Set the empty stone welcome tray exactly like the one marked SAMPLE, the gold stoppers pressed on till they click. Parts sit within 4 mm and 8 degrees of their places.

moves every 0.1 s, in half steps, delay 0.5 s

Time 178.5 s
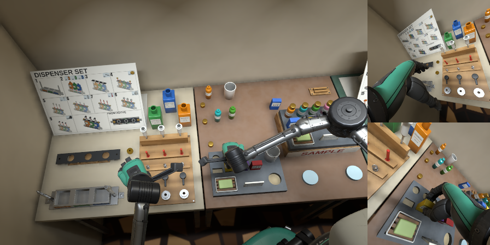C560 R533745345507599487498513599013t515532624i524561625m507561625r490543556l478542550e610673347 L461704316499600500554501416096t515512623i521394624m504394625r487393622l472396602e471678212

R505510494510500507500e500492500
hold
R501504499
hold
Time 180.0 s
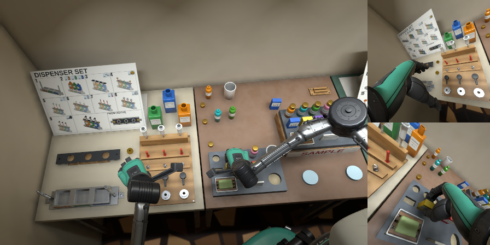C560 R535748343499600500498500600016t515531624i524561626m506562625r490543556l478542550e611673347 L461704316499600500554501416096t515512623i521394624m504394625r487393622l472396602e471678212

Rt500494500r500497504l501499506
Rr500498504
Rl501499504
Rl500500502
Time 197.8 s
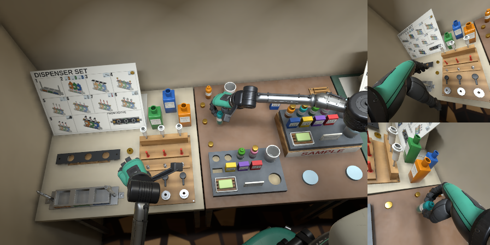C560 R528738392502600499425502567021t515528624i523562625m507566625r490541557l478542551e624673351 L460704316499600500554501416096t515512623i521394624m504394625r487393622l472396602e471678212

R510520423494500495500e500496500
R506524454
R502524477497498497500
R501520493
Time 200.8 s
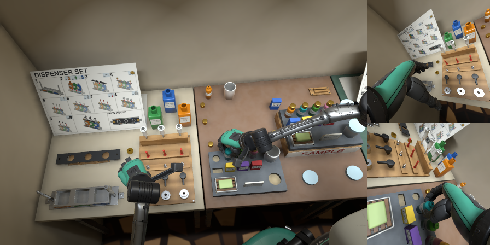C560 R534745356501600498425502566020t515529624i523562625m507566625r490543556l478542551e632671352 L461704316499600500554501416096t515512623i521394624m504394625r487393622l472396602e471678212

Rt501510497i500496498m500494498
Rt500505499i500498499m500498499
Rt500499500i500501500m500501500
Rm500501500
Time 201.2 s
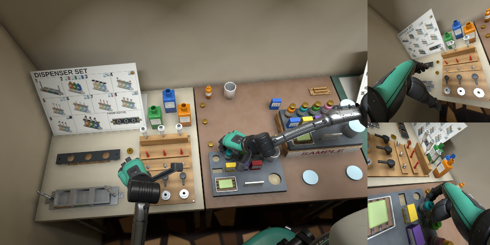C560 R534746355497600501425497566020t515529624i523562625m506566625r490543556l478542551e634673352 L461704316499600500554501416096t515512623i521394624m504394625r487393622l472396602e471678212

Rt500498500i500502500m500502500
Rt500498500i500502500m500502500
Rt500496500i500504500m500504500
Rt500495500i500508500m500506500r500498504l500498504
Rm500504500r500499504l500499503
Rr500498507l501498506
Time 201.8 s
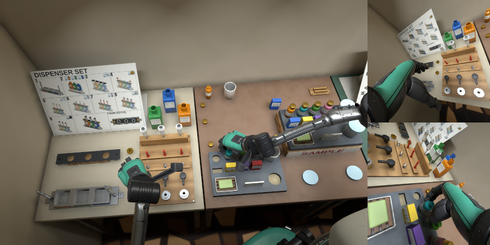C560 R534746355498600501425497566023t515527624i524564625m506567625r490543556l478542551e634673352 L461704316499600500554501416096t515512623i521394624m504394625r487393622l472396602e471678212

hold
Rt500499500r500500504l500500503
Rr500500502l500500502
R500494500r500500502l500500502e500486500
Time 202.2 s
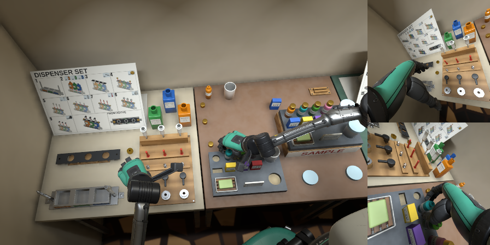C560 R534746355498600501425498566033t515523624i524570625m506572625r490542558l478541552e634673352 L461704316499600500554501416096t515512623i521394624m504394625r487393622l472396602e471678212

R500484500l501499502e503480500
R497464503r500500502e506474500
R493444507e508468500
R484438515e499468499
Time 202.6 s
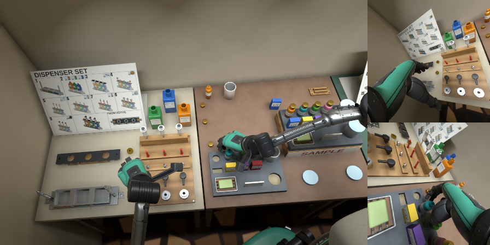C560 R534746355498600501425498566037t515521624i524573625m506573625r490541564l478540557e634673352 L461704316499600500554501416096t515512623i521394624m504394625r487393622l472396602e471678212

R473446527e481470497
R458474540500500497500
R449502551
R443540554500498497500
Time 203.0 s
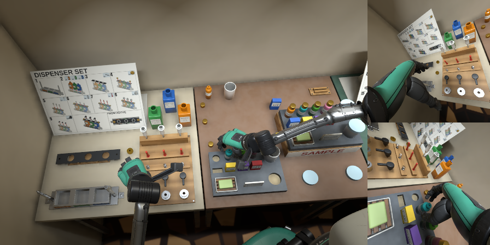C560 R534741356497600501425497567037t515521624i524573625m506573625r490541566l479539559e634670352 L461704316499600500554501416096t515512623i521394624m504394625r487393622l472396602e471678212

R445566553
R458582540500500500500
R477582522e463536491
R492568509
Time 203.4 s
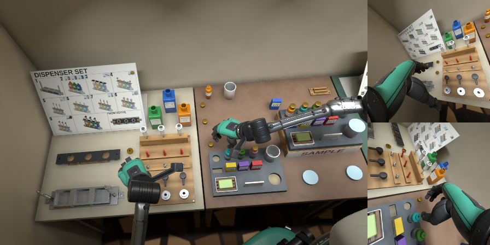C560 R528732362499600501425498567037t515521624i524573625m506573625r490541566l479539559e631665352 L461704316499600500554501416096t515512623i521394624m504394625r487393622l472396602e471678212

R499546501
R500528500
R501516499500500500500
R500508500
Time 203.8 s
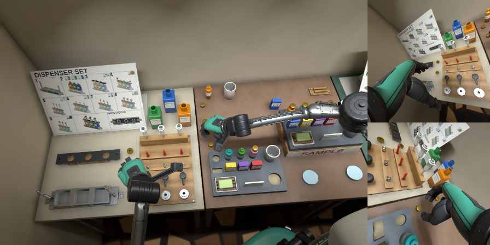C560 R518744371500600500425500566037t515521624i524573625m506573625r490541566l479539559e620672350 L460704316499600500554501416096t515512623i521394624m504394625r487393622l472396602e471678212

R500504500
hold
hold
hold
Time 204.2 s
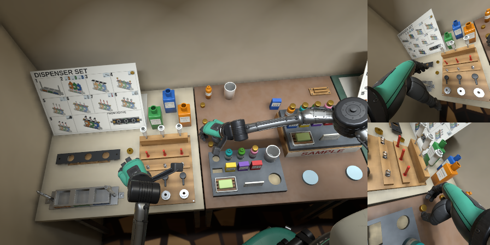C560 R517752372500600501425499566037t515521624i524573625m506573625r490541566l479539559e616677349 L461704316499600500554501416096t515512623i521394624m504394625r487393622l472396602e471678212

R500516500501500499500t500503500i500497500m500497500
R501528501i500499500m500499500r500500499
R501532499t500507499i500497499m500497499r500500498l500501498
R503524500t500499500i500501500m500501500r500499500l500501500
R500518500t500503500i500498500m500498500r500499500
R500514500t500499501i500500501m500499501r500500501l500499501
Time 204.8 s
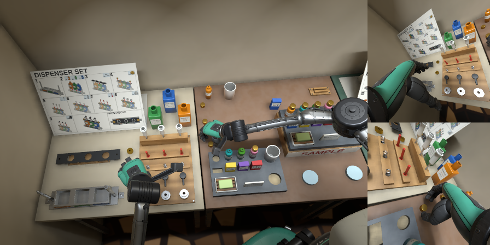C560 R517753372500600500425500566037t515521624i524573625m506573625r490541566l479539559e616677349 L461704316499600500554501416096t515512623i521394624m504394625r487393622l472396602e471678212

Rt500501500m500499500
Rt500507498i499497499m500497499r500501498l501500499
Rt500499500i500499500m500499500r500500501l501500500
Rr500500501
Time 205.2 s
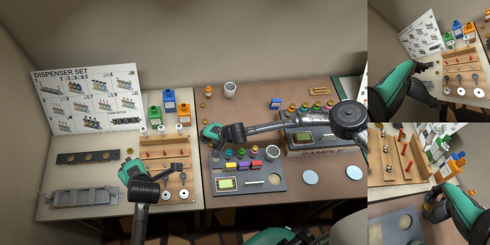C560 R518758372501600501425500566030t515526624i524570625m506571624r490540565l479540558e615680348 L460704316499600500554501416096t515512623i521394624m504394625r487393622l472396602e471678212

Rr500500501l500500501
Rt500503500i500496500m500496500
Rt500504500i500495500
Rt500504500i500495500m500495500
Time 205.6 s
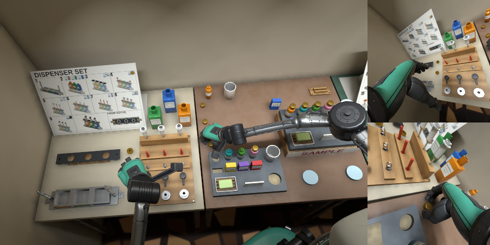C560 R518759372500600501425500566025t515528623i523569625m506569624r490541565l479539559e615681348 L460704316499600500554501416096t515512623i521394624m504394625r487393622l472396602e471678212

Rt500503500i500495500m500496500
Rt500503500i500496500m500496500
Rt500504500m500499500
Rt500504499i500498499m500498499r500500499l500500499
Rt501510497i499496498m500495498r500500497l500500497
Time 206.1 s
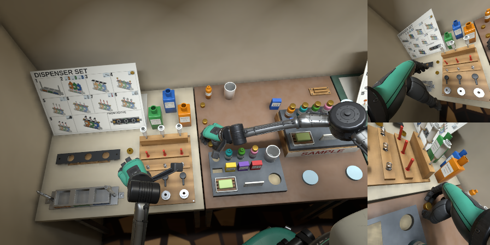C560 R517759372500600501425500566023t515528624i524566625m506566625r490540566l479539560e615681348 L461704316499600500554501416096t515512623i521394624m504394625r487393622l472396602e471678212

Rt501515495i499493498m500492497l501500497
Ri499494498m500492496r500500497
Rt500509497i499496499m500493497r500500497l501501498
Rm500492497l501500498
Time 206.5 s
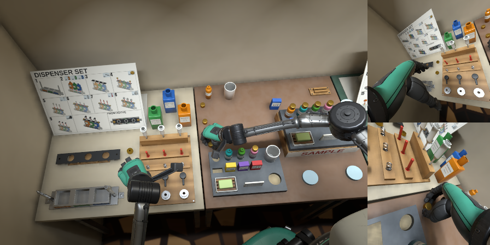C560 R517759372500600501425500566017t515530624i524561626m506563625r490540566l479539560e615681348 L461704316499600500554501416096t515512623i521394624m504394625r487393622l472396602e471678212

Rm500493498r500500497l500500498
Rr500500497l500500498
hold
Ri500498499r500501497l500501498
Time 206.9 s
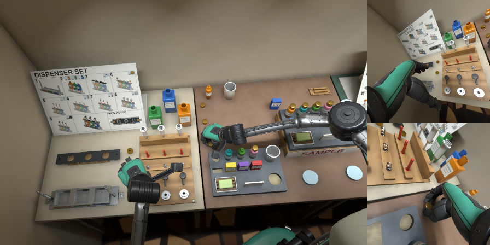C560 R518759372500600501425500566013t516533624i524559625m506563625r490540563l479539557e615681348 L461704316499600500554501416096t515512623i521394624m504394625r487393622l472396602e471678212

R500496500
R500486500
R504464498t499509498r500501499l500501499e509470508
R507440495499502499500
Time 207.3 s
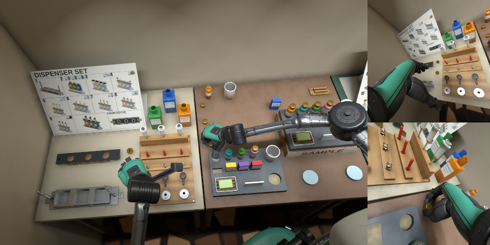C560 R518759372500600501425500566014t516532624i523558624m506563625r490540560l479540554e615681348 L461704316499600500554501416096t515512623i521394624m504394625r487393622l472396602e471678212

R516418488497508497500t499510498m500492497l500501499
R527402473494514495500t500512496i499496499r499501499
R542406460490520491500t500514496m499491496e534440507
R555422447487524488500t500515495i499496499m499490496e531442504
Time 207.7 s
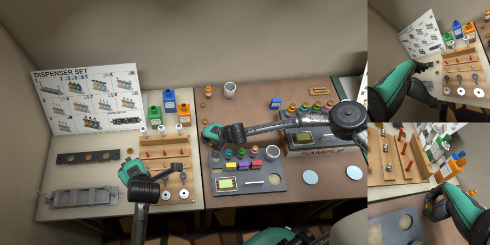C560 R517757372500600501425500566014t516532623i523559624m506563625r490541557l478541552e615680348 L460704316499600500554501416096t515512623i521394624m504394625r487393622l472396602e471678212

R558450444485526487500i499495499m499489496r500501499
R551480452488524486500
R535504467491518489500
R519520482
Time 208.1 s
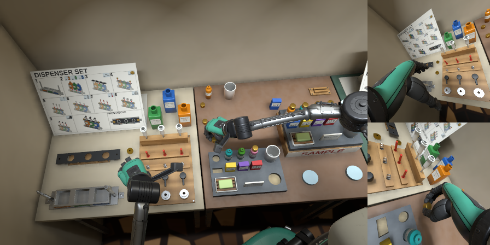C560 R522740368502600498430503571014t516532624i523558624m507563625r490542556l478542551e620672350 L460704316499600500554501416096t515512623i521394624m504394625r487393622l472396602e471678212

R508524491497504497500t500511497i500497499m500491496
R503518497t499508498i500498500m500492497
R500510500499500499500
Ri500499499m500493497
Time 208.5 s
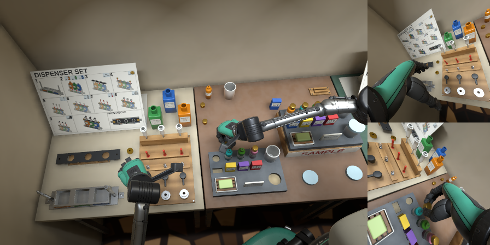C560 R532731358508599489443514581013t515532624i523558625m506563625r490543556l478542551e626664351 L461704316499600500554501416096t515512623i521394624m504394625r487393622l472396602e471678212

Rt499508498
Rt499507498i500500499m500494497
Rm500494498
Rt500509497
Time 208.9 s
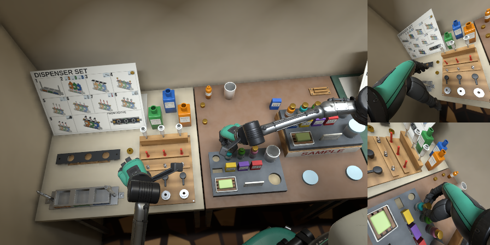C560 R534735356510599487446516582014t515531624i523558625m506562625r490543556l478542551e626665351 L461704316499600500554501416096t515512623i521394624m504394625r487393622l472396602e471678212

Rt500506498m500495498
Rm500494497r500500501
Rt500508498m500493497
Rt500507499m500494498
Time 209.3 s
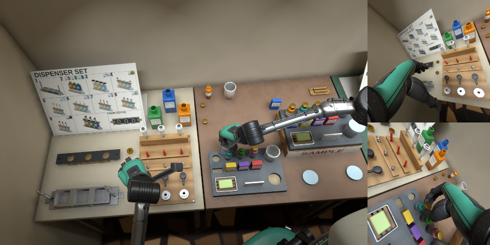C560 R534735356510599487446517582014t515531624i524558624m506562625r490543556l478542551e626665351 L461704316499600500554501416096t515512623i521394624m504394625r487393622l472396602e471678212

R499502499504498496500
R494500497509498490500
R491498498512496484500
R491498498512496484500
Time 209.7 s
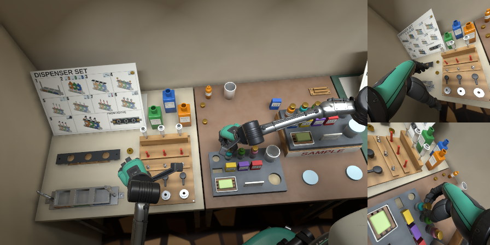C560 R534735356510599487446517582015t515531624i524558624m506562625r490543556l478542551e626665351 L461704316499600500554501416096t515512623i521394624m504394625r487393622l472396602e471678212

R494504497507498490500
R499510499t500506498i500500501l501500501
R501512501r500500501
R503512500l501499501
